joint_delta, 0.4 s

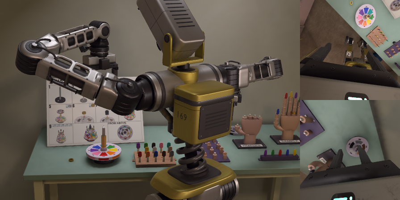R joints 84 88 -105 77 -85 70 -57, 340 -592 94, 0 1 -100, 71 -71 -1, 46. L joints 125 52 -91 126 123 -98 77, 295 171 365, 0 0 -100, 0 -100 0, 110. Torso joints 433. Base. Camera -931 851 774, 76 -57 -31, -59 -81 3

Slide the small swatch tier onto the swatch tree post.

R481447422359587427368500 L499501499502498502500500 T502 B500500500
